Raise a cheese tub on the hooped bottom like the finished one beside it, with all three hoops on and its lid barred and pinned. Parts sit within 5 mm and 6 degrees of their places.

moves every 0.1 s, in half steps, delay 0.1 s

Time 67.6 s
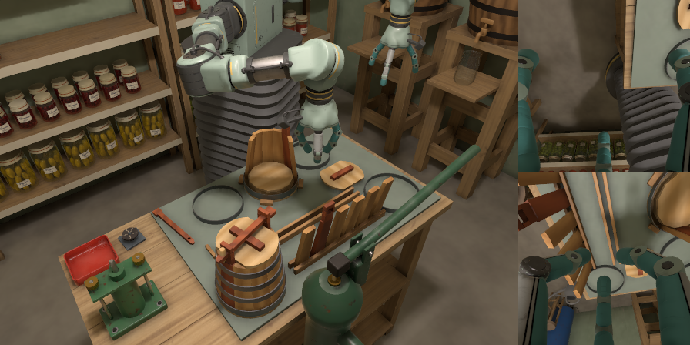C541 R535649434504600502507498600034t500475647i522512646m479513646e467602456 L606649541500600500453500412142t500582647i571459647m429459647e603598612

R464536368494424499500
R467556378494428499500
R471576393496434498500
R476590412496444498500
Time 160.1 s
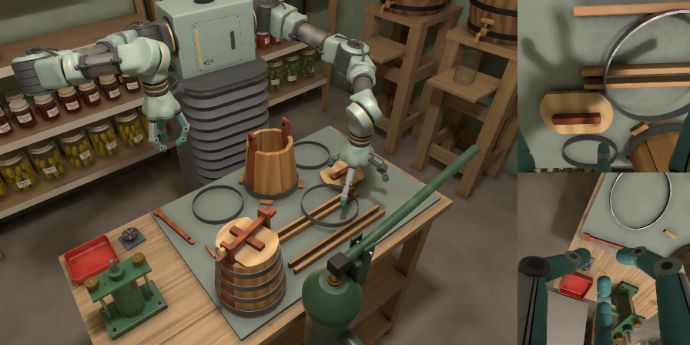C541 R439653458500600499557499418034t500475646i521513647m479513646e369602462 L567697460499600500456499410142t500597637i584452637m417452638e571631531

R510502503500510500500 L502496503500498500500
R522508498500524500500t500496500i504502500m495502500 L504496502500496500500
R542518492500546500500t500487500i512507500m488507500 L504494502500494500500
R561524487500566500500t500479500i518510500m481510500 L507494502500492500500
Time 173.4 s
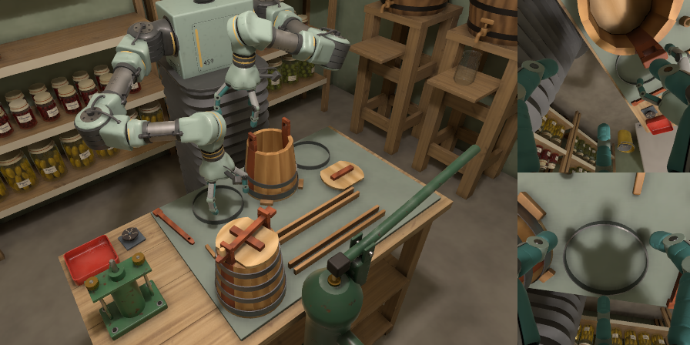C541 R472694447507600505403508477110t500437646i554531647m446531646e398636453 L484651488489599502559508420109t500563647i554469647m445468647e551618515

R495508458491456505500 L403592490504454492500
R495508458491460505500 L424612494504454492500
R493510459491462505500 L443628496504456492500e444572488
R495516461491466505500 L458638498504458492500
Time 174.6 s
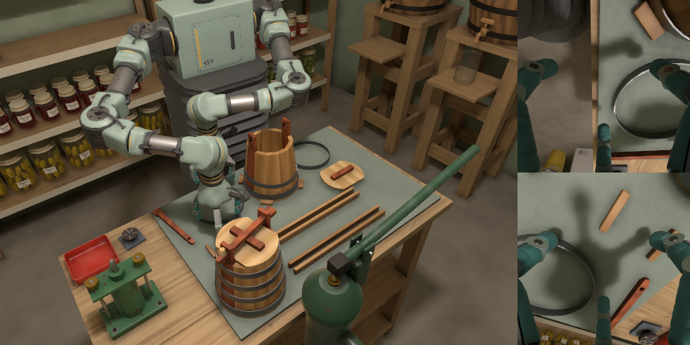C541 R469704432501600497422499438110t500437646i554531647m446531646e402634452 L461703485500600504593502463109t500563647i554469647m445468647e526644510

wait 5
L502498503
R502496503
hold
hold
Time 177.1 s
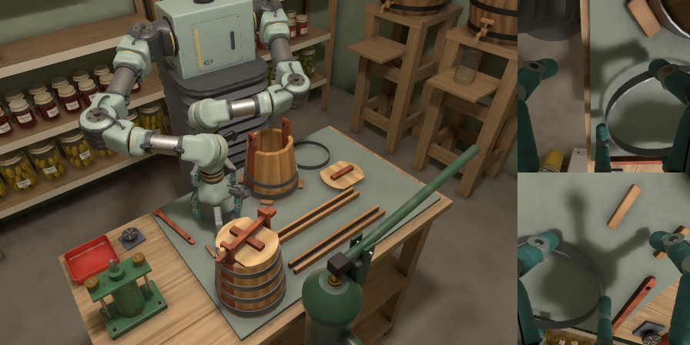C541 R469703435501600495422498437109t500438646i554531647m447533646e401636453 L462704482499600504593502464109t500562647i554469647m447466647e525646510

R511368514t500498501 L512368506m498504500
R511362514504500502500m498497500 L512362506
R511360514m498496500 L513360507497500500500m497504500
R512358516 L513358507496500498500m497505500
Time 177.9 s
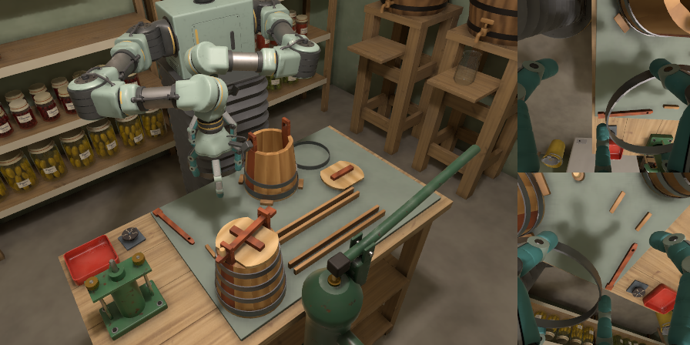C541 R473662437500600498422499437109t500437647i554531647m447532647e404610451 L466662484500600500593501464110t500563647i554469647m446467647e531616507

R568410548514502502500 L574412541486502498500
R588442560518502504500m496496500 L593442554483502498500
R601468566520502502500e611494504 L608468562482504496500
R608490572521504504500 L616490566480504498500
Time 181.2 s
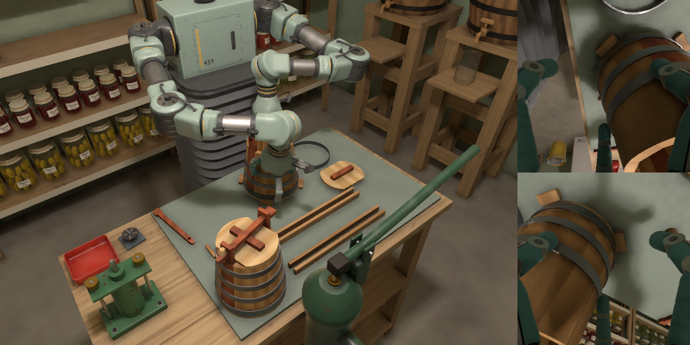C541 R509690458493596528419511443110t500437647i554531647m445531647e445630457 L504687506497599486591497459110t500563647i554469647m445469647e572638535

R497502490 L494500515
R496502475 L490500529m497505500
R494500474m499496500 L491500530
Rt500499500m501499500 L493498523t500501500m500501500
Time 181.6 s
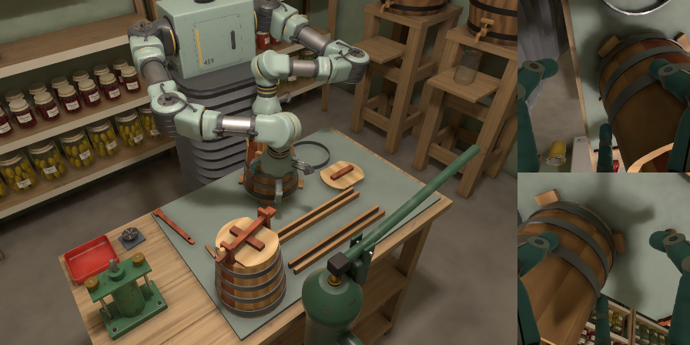C541 R509691456493596529419511443110t500438647i554531647m443529647e445630457 L504688507497599485591497459110t500562647i554469647m442472647e572639535

Rm503503500 Lm503496500
Rm503504500 Lm504495500
hold
hold
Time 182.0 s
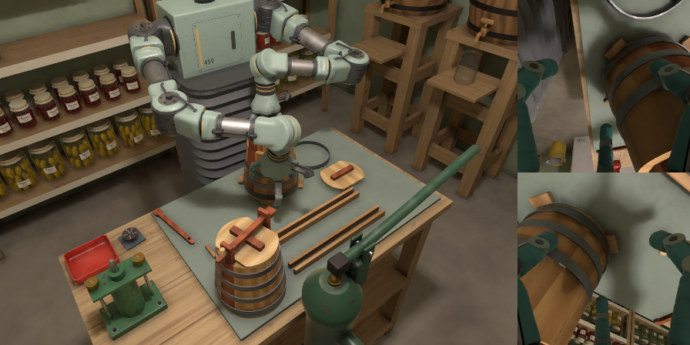C541 R509691454493596529419511443109t500438647i554531647m445530647e445629457 L503688510497599485591497460110t500563647i554469647m444471647e572640535

hold
hold
L496498501
R497498502
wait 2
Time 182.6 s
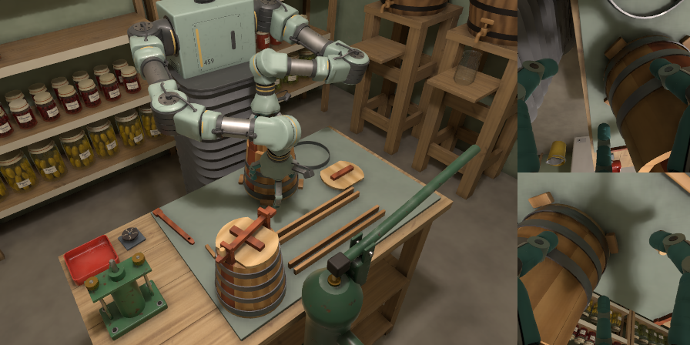C541 R509691454493596528419511443109t500437647i554531647m446531647e445629457 L503688510497599486592497460109t500563647i554469647m446469647e571640534

hold
R499482498 L501484504500502500500
R500464497498504501500 L503470508500506500500
R503432498497510502500 L517456509500522497500
R510406503497518505500 L534452511501540494500
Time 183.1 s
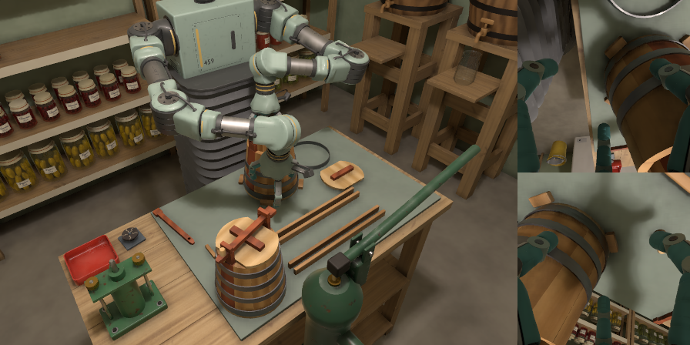C541 R509690453493596528418511443109t500437647i554531647m446531647e445628457 L503686510497599486591497459109t500563647i554469647m446469647e572639534

R516382510493530508500 L555468508501562489500
R523368520493540511500e525426509 L572488504502580486500
R528360529490552513500e528424513 L584508500503594485500
R530360538488558514500e536426517 L592520496503602485500
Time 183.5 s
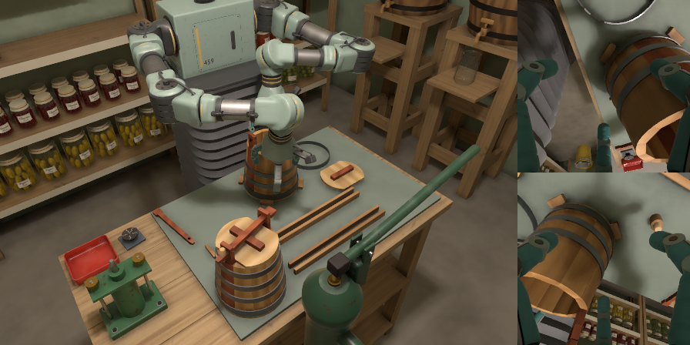C541 R511675454493596527412506454109t500437647i554531647m446531647e446619457 L510681511497599487577494437109t500563647i554469647m446469647e577631539

R531366549487564516500e537426521 L593526495504606486500
R531374565487568516500 L595528494504606486500
R529392584487570516500 L593530495504606486500
R525412603488572514500 L593530495504606486500
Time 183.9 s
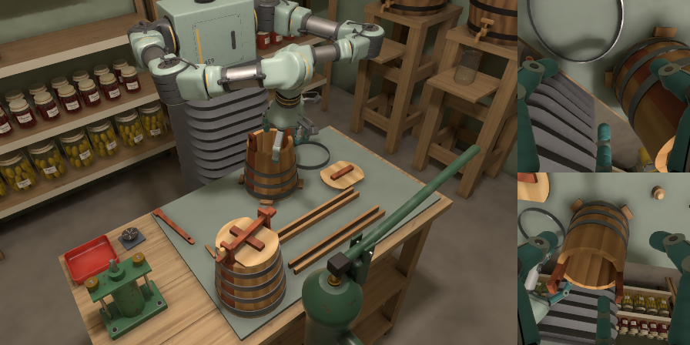C541 R516652461493597522401496488109t500437647i554531647m446531647e452605460 L525685510499600491527491404109t500563647i554469647m446469647e587623552

R522436621487572513500 L593528495504604489500
R519456630487572513500 L592528494504600489500
R515474638489570512500 L590528495505594491500
R512488644489568512500e552532527 L587528494505590491500
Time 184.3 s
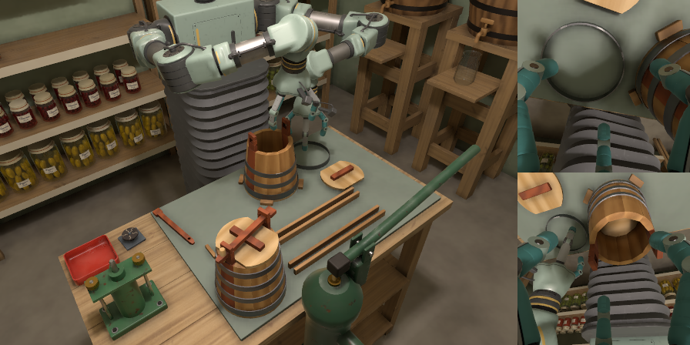C541 R520643476494598518403490521109t500437647i554531647m446531647e455603462 L538690509500600493480493402109t500563647i554469647m446469647e591620559

R509504643489568509500e556542529 L589528493507582492500
R507518640488568507500e560544534 L591532492507574492500
R502538631488566507500e555546533 L589544493505560493500
R499560621489566506500e548552531 L583556495506548495500
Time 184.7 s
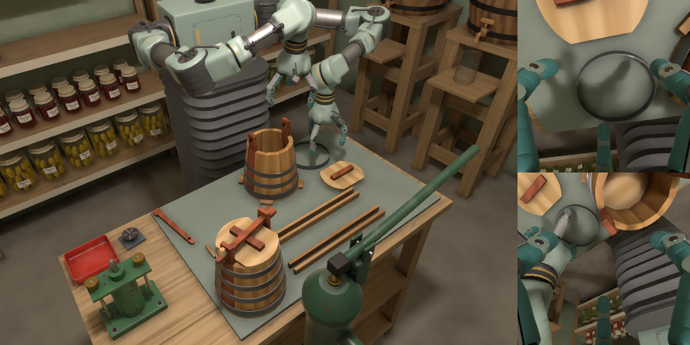C541 R522643497494599514417488554109t500437647i554531647m446531647e463608466 L552695508501600496440498420109t500563647i554469647m446469647e593618564

R493584600489562506500e541564526 L562560497505532496500
R489604583490558503500e530574522 L542554498503520498500
R483620562490552503500e519590518 L519536498
R479630547491548502500e507596512 L507520499
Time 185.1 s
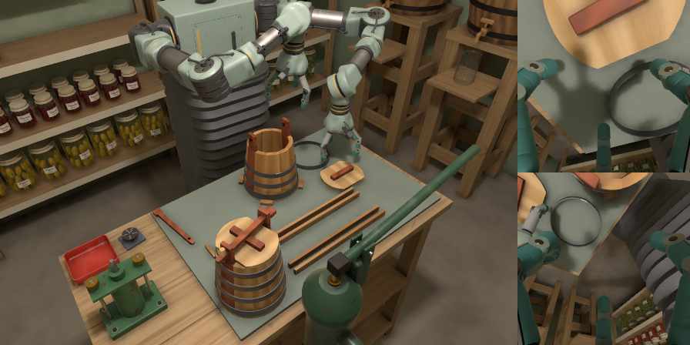C541 R522656515495600508442490581109t500437647i554531647m446531647e471620471 L564704507502600499424501435109t500563647i554469647m446469647e593621566

R477636539491544502500e497598510
R478640533490542500500e494596512
R478642530492540499500e487592510
R478640527492538499500e488588514
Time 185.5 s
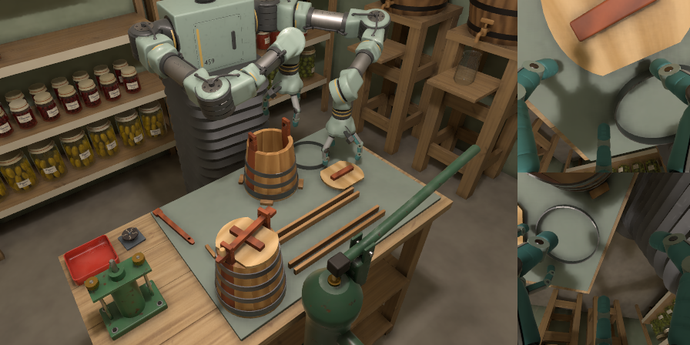C541 R520677520496600504462494592109t500437647i554531647m446531647e471634473 L564706507503600499423501436109t500563647i554469647m446469647e593621566

R480634523493534501500e487574513
R482626519494528499500e489560512
R486604514e492542509
R489578509497512500500e492532506
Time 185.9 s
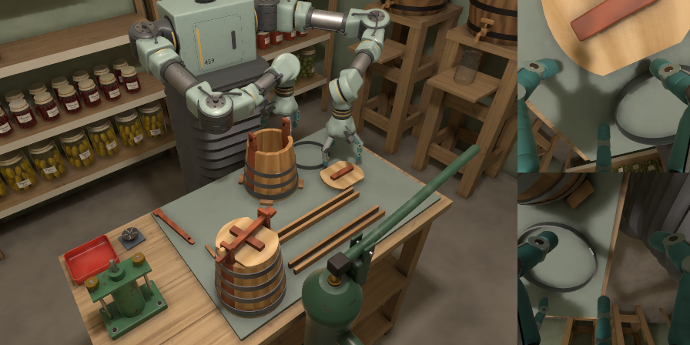C541 R517695524496600502478498597109t500437647i554531647m446531647e469643475 L564706507503600498423501436109t500563647i554469647m446469647e593621566

R494546505e495520504
hold
hold
hold
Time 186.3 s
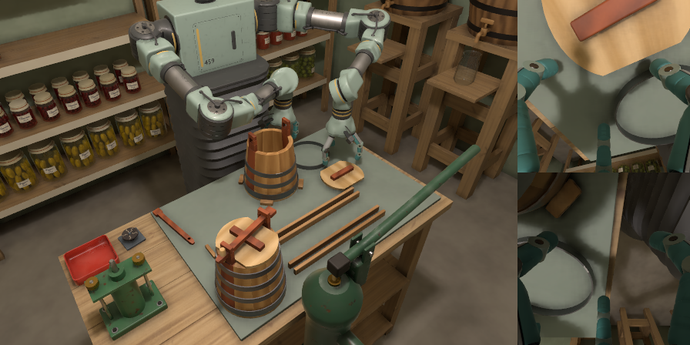C541 R516706525496600501483499598109t500437647i554531647m446531647e469647475 L564706507503600498423501436109t500563647i554469647m446469647e593621566

hold
hold
hold
L496496501
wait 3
R497504500 L496502501
R500510500500500497500 L494508499
R502520499 L493516501
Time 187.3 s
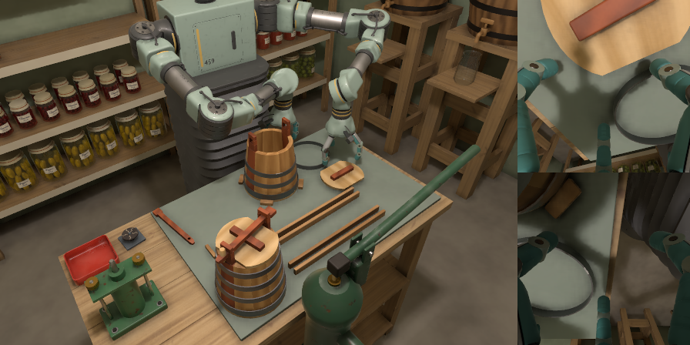C541 R517706525496600501483499598109t500437647i554531647m446531647e469647475 L564706507503600498423501436109t500563647i554469647m446469647e593621566

R503526498 L491524502
R505526496502500499500 L490522503
R506520498 L488518504
R509510495 L484510505
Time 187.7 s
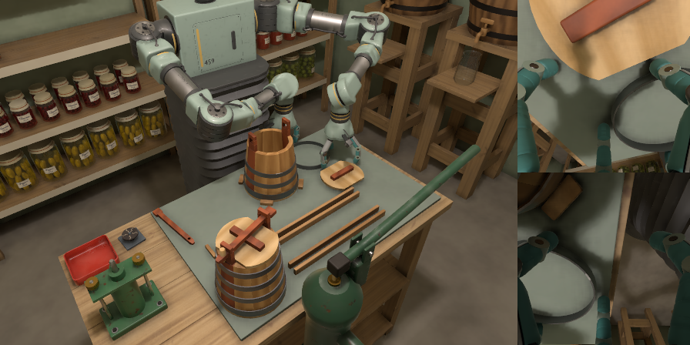C541 R517710524497600501483498598109t500437647i554531647m446531647e468649476 L563710507503600499423501436109t500563647i554469647m446469647e593623565

R512502496 L482504506
R512494496 L482496506
R509486498 L487486506
R506468498 L488468504
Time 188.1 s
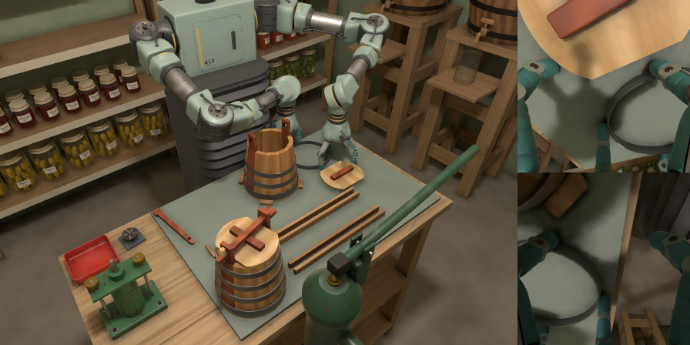C541 R519711523497600501483498598109t500437647i554531647m446532647e468650476 L561711508503600498423501436109t500563647i554469647m446468647e593625565

R502448499m499499500 L490448500m498502500
R499420496 L489420499
R496398495499500496500t500499500m498497500 L489398496501500502500
R492380493 L488378494m497504500
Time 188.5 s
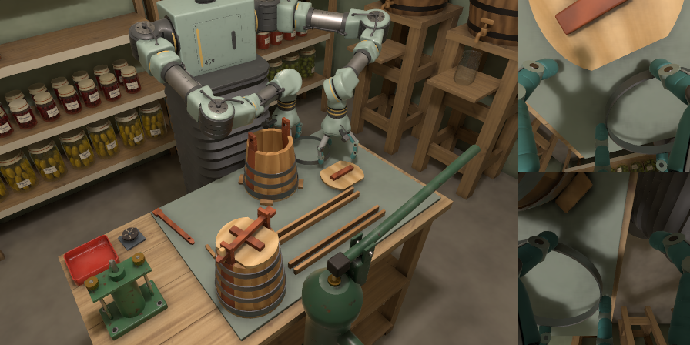C541 R519704523497600502483498599109t500437647i554531647m447533647e469646476 L561703508503600498423501436110t500563647i554469647m447466647e593621565

R491368492m497497500 L488368494502500503500
R491362492m497496500 L486362496m496505500
R491360492498498497500 L485360494m496506500
R490358490m497496500 L485358494502498503500
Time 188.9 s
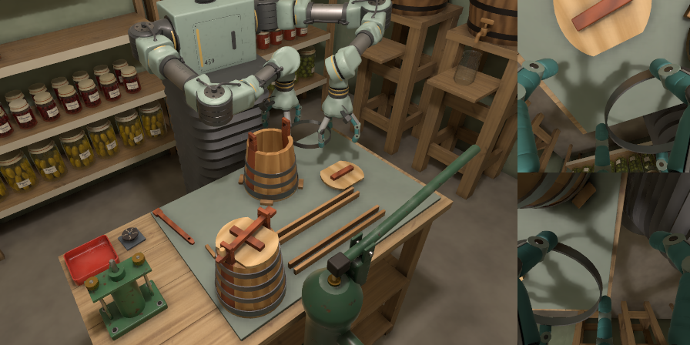C541 R518682522498600501483499599110t500437647i554531647m447533647e470630472 L560682507502600499423501436110t500563647i554469647m446466647e593608566

R487360490499500496500m496496500 L484358492m496506500
R482362484499500496500 L477362487504500505500
R473370476498500494500e473416478 L470370478502500506500m496507500
R456388461495500491500t500501500m496496500 L453388460505500509500m496507499
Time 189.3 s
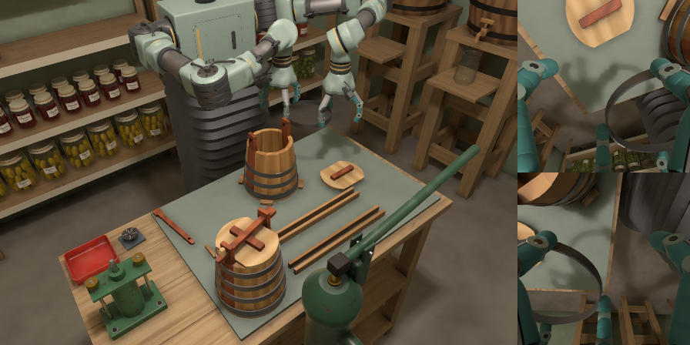C541 R516665520500600501483499598110t500436647i554531647m446532647e470619470 L558665505501600499423500436110t500564647i554469647m446467647e592600567

R441412445494500487500 L438410444506500513500
R424442427495500484500m496495499 L423440428507500515500t500499500
R413470416494500482500 L411468417506500518500
R407490408494500482500 L404490411506498518500
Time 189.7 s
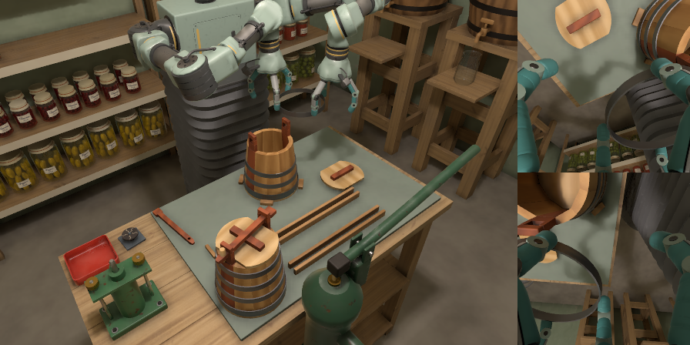C541 R508652512506600498483503598110t500436647i554531647m446532647e461610464 L550652497495600502423497436110t500564647i554469647m446468646e587592559

R404504408492500481500 L401504407508498519500
R405510409494500482500 L404510411508498519500t500498500m496507500
R412512414494500482500t500502500 L407510415506500518500
R427510430493500485500 L423510431504500515500
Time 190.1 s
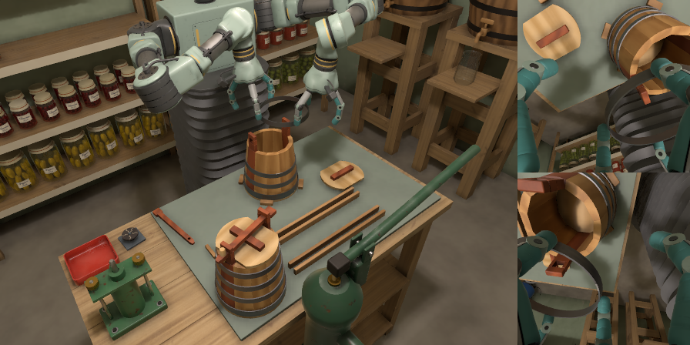C541 R494653498515599495483507598110t500436647i554531647m446532646e440611455 L536653483486599506424493436110t500564646i554469647m445468646e579593544

R445506447496502488500m496495500 L439506449502500512500t500498500
R468502469 L461502470m497507500
Rm496495500 Lt500498500
R496498495 L489498499501498504500
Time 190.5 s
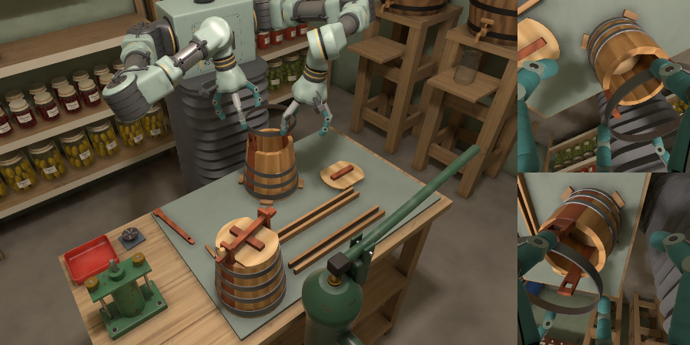C541 R486654490520598494484510598110t500437647i554531647m445532646e423614451 L528654475481598507424490436110t500564646i554469647m445468646e571596534

Rt500502500
R503498500499500498500
hold
L494498502t500497501
R501504502t500502500 L495504504
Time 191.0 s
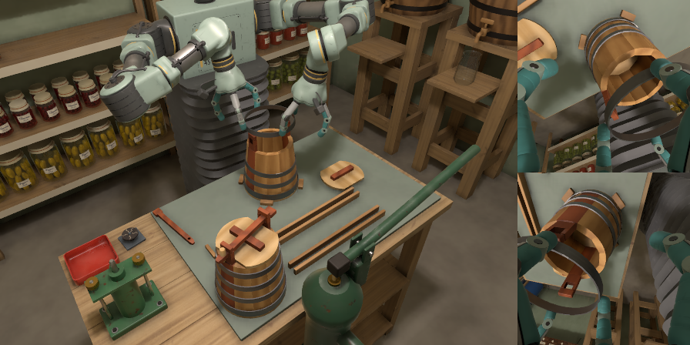C541 R485654489521598493484510598110t500437646i554531647m445532646e421614451 L527654474480598507424489436110t500563646i554469647m445468646e571596533

R501512502498500501500m496494500 L495514504m497507501
R502530503500500503500 L498536504501498504500
R504546502502500506500 L500558503502498506500t500498500
R504564502505500506500 L500580503506498508500m497508500
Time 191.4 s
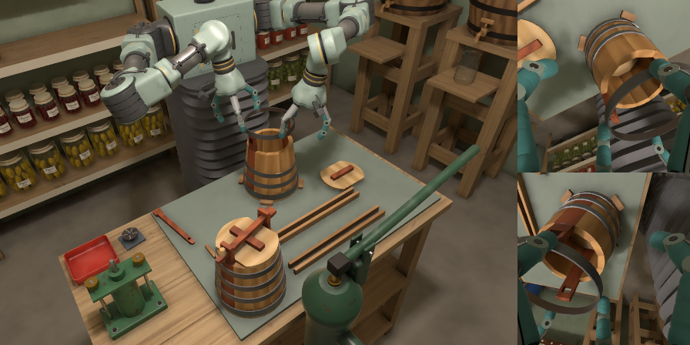C541 R485657490520598493483510598110t500437646i554531647m445532646e422615451 L527657474479597508424489435110t500563647i554469647m445468647e571598533

R504574499509500508500t500503500e501564504 L500594503510500510500
R503576500509500508500 L497596502510500510500
R502572499509502508500 L495590504510500510500m497507499
R503560500m498495501 L495572504
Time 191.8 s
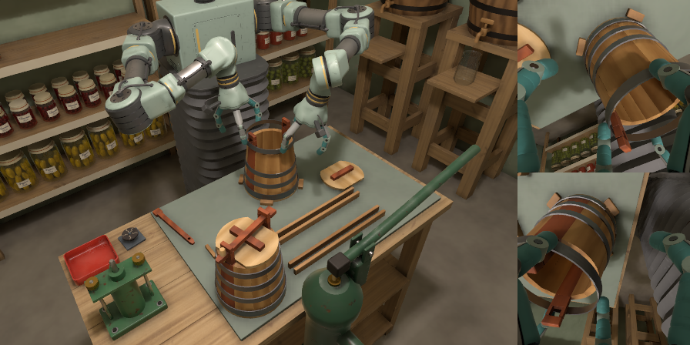C541 R485668489515599498483505598110t500437646i554531647m444531646e422623451 L528670474475596512425488435109t500563647i554469647m446469647e572606532

R503548500t500502501m499495501 L495556504
R501536502 L495538504
R501528502m500495500 L495528504501498502500t500499500
R501518502 L495518504m496505500
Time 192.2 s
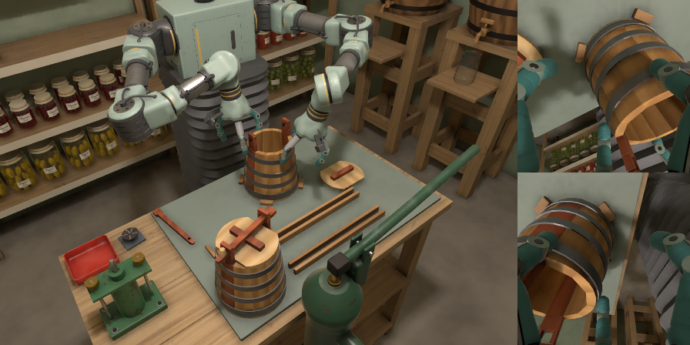C541 R485676489513599500483502599110t500437647i554531647m444531647e421630451 L528679474473595514425488435109t500563647i554469647m446470647e571613531

R503510500t500503500i497498500m502498500
Rt500507500i493496500m506497500
R500502503t500506500 L497502502
R485500510t500504500i497498500m504497500 L512502498
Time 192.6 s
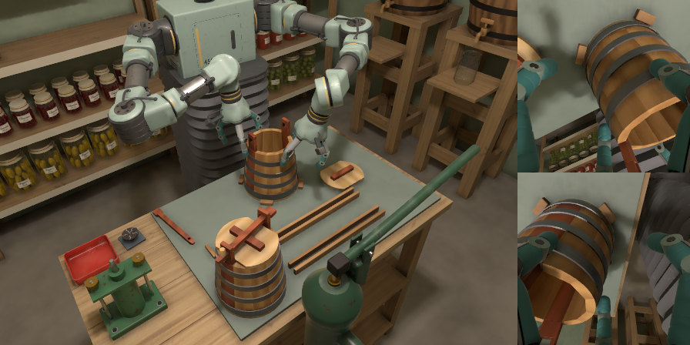C541 R486677489513599499484503599104t500439647i549529647m447532647e421631452 L528681474472595514425488435110t500563647i554469647m445469647e571615530

R471500515t500502500i501500500 L526502494
R470500516t500501500i503501500m501498500 L526500494m498504500
Rt500496500i506503500m496501500 L520498497t500501500
Lm503497500
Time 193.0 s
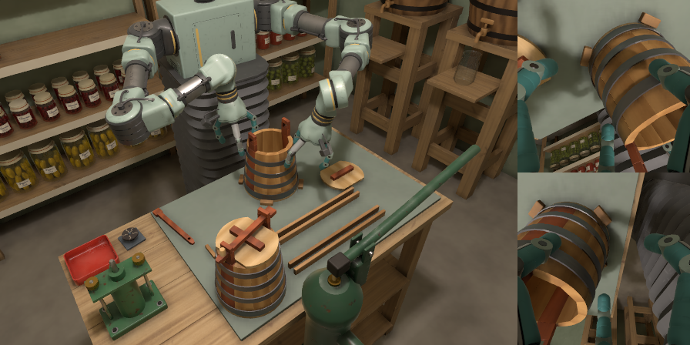C541 R482678491514599499484503599103t500440647i551529647m449530647e418632452 L531681473472595514425488435110t500562647i554469647m442473647e571615531

Lm503495500
Lm503496500
hold
Lm501499500
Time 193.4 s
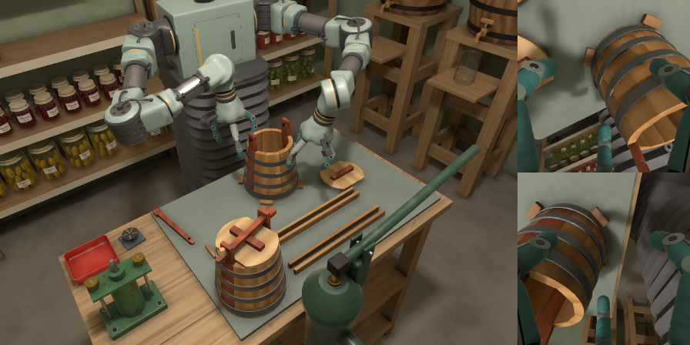C541 R482678491513599499484503599109t500437647i554531647m445531647e418632452 L532681473472595514426488434110t500563647i554469647m445469647e572615531

hold
hold
L501498504
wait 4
R494482502 L502484503502498499500
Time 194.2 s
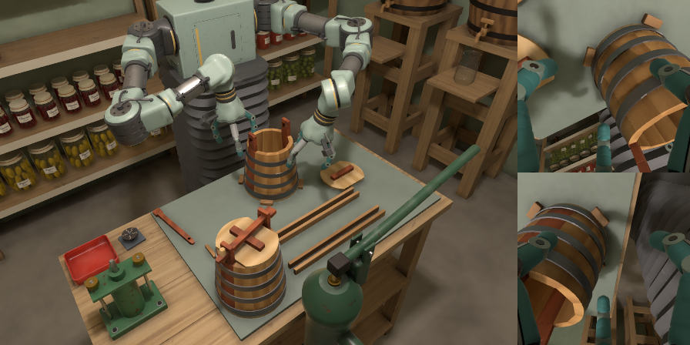C541 R482678491513599499484503599109t500437647i554531647m445531647e418632452 L532681473472595514426488434110t500563647i554469647m445468647e572615531

R487464500 L508470504502492496500
R471438490501500502500 L521458507504478492500
R450420476 L533458512504460486500t500497500i498501500m502501500
R428414455501500504500 L546476520508438481500t500496500i495503500m505503500
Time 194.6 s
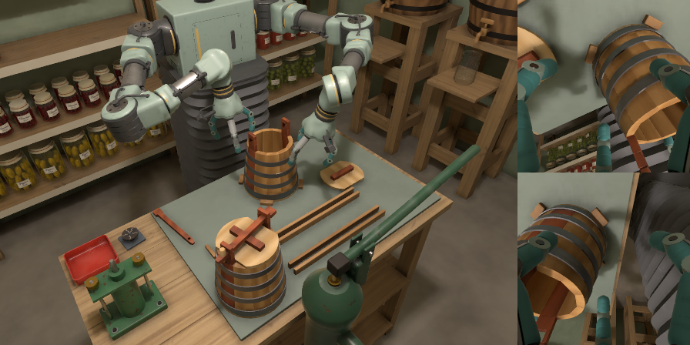C541 R479673490513599500483503599109t500437647i554531647m445531647e417629451 L534678473473595514429490430110t500563647i554469647m446468647e572613531

R409416437501500507500 L554498526509420475500t500497500i498501500m503502500
R396424424500500510500 L558520531509406473500t500497500i497502500m503502500
R390430416502500512500 L560534534509400473500t500497500i495503500m505503500
R388434413499500511500 L560540537506398475500t500489500i484509499m516509499
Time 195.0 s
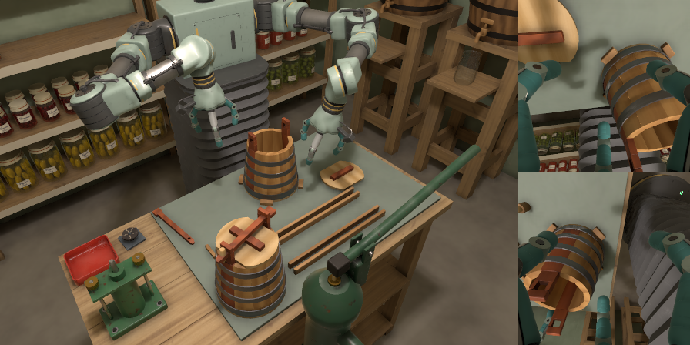C541 R464659479509600500483502599109t500437647i554531647m445531647e397617451 L543678477482598508468502405100t500558647i550471647m450471647e578611538

R388436413499500511500 L559542535501400476500t500497500i496502500m504502500
R392436415499500511500 L556540535500406477500t500498500i499501500m501501500
R397440418500500510500 L555540533497410480500t500501500i501499500m499499500
R415450435 L555540533495418481500t500499500
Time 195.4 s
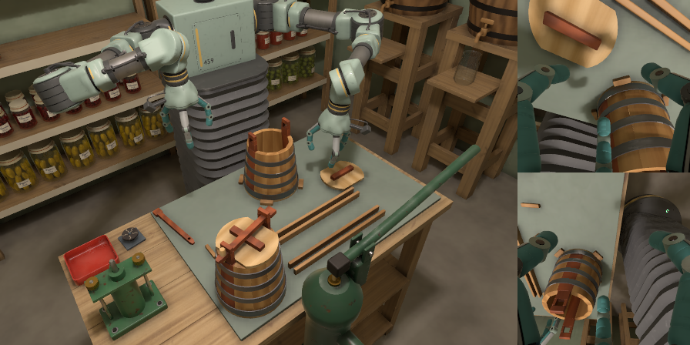C541 R447650466504600500483501599109t500437647i554531647m445531647e378609457 L552685482492600502518504402088t500554647i544475647m456475647e583614545

R436462451501500507500 L553542532492424483500t500496500i496502500m504502500
R462476471 L549554530492438486500t500496500
R482486486 L545564528492450486500t500495500i496503500m504503500
L536566523493466491500t500495500i496502500m504502500
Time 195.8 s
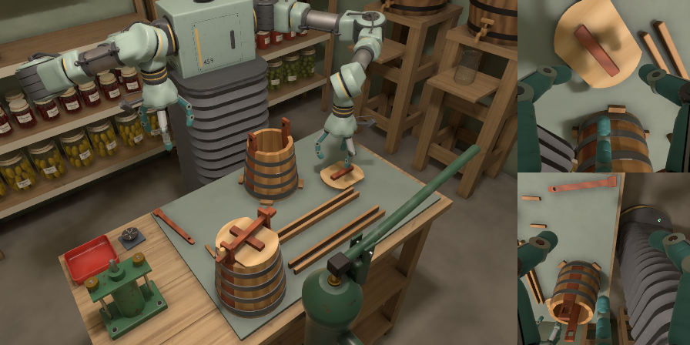C541 R439646459501600500483500599109t500437647i554531647m445531647e371606461 L559691485499600497549498413081t500551647i541476647m459476647e586618550

L524558517495480494500t500495500m503502500
L513540510496490495500t500495500
Lt500496499i495503499m505503499
L501506502499498498500t500498500i500501500m501500500
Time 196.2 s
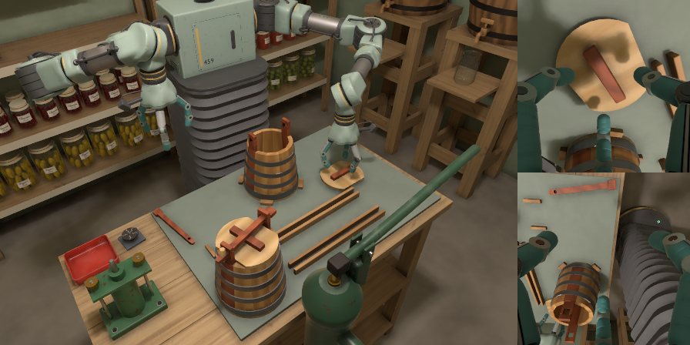C541 R439646459500600500483500599109t500437647i554531647m445531647e371605461 L563701488504600495559493419071t500544647i537478647m463478646e588624554

R500498503
Li502499500
L500498503i501499500
Lm499500500
hold
hold
R501498504
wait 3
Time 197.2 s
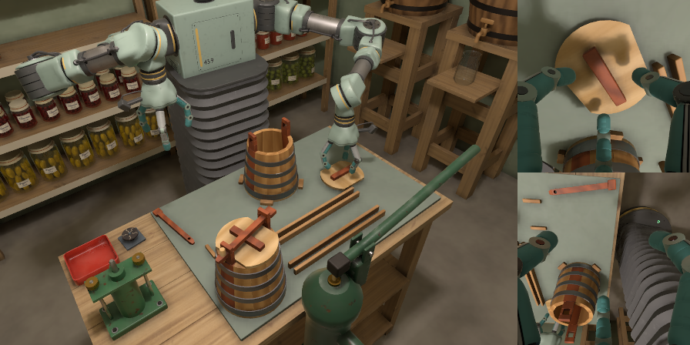C541 R439646459500600500483500599109t500437647i554531647m445531647e371605461 L563701488504600494559493420070t500543647i538478647m463478646e588624554

L500498503
L500500503t500495500i496502500m503502500
L500502503t500488500i490506500m510506500
L500504503t500488500i490506500m510506500
L500506503t500488500i490506500m510506500
L500506503t500497499i497502499m503502499
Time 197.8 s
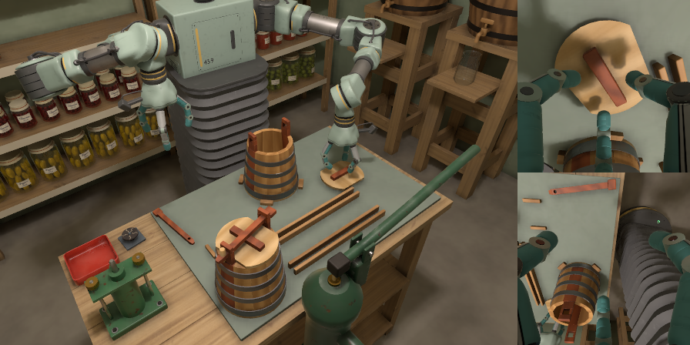C541 R439646459500600500483500599109t500437647i554531647m445531647e371605461 L563701488504600494559493420053t500534647i530483647m470482647e588624554

L500506503t500493498i492504498m507504498
L500506503t500499500i499500500m501500500
L500506503500502500500t500495499i496502499m504502499
L500508503t500500501i500500501m500500501
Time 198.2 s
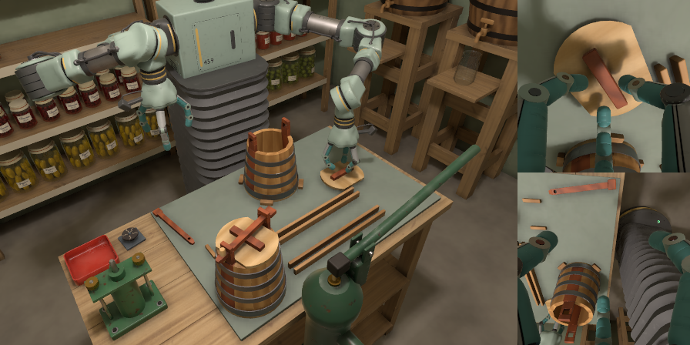C541 R439646459500600500483500599109t500437647i554531647m445531647e371605461 L563703488504600494559493420038t500527646i524486645m476486645e588625554

L500510503t500499500i498501500m502501500
L500512503t500496499i494504499m506503499
L500518503t500501501i500500501m500500501
L500524503t500497501i499501501m501501501
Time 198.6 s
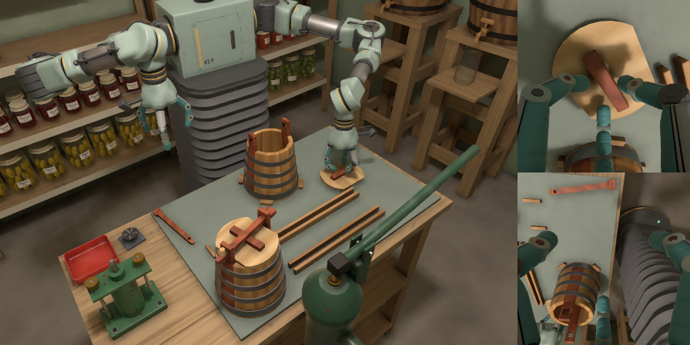C541 R439646459500600500483500599109t500437647i554531647m445531647e371605461 L563705488504600495559493419032t500524646i521488646m479488645e588627554

L500524503t500497501i498501501m502501501
L500522503t500495500i496502500m504502500
Lt500499500i496503500m504503500
L500512503i496502500m504502500
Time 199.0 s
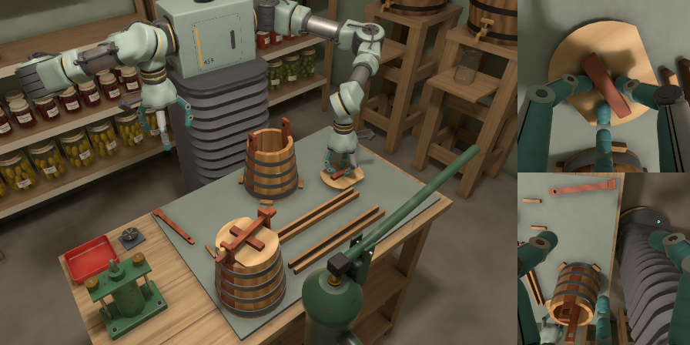C541 R439646459500600500483500599109t500437647i554531647m445531647e371605461 L563707488504600494559493419030t500522647i520489646m480488646e587628554

Lt500495498i497501499m503502499
R503498500 Lt500491496i494503497m505503497
Li494503497m505503497
Lt500492497m505503498
